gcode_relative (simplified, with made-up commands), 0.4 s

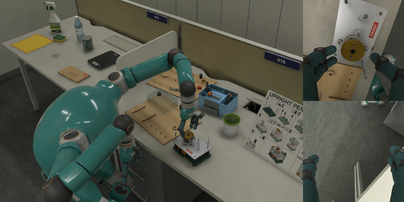R 343 -265 225, 0 0 -100, 0 100 0, 126, tips 0 -75 146, 12 74 147, -12 74 147. L 487 114 133, 1 -1 -100, -41 -91 1, 62, tips 0 40 146, 12 -39 147, -12 -39 147. Base. Camera 731 -1062 1196, -27 76 -59, 96 28 -7

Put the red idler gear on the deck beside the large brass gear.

T2 G91 G1 X-0.2 Y0.3 Z2.0 A0.2 B0.3 C0.0 S62.3
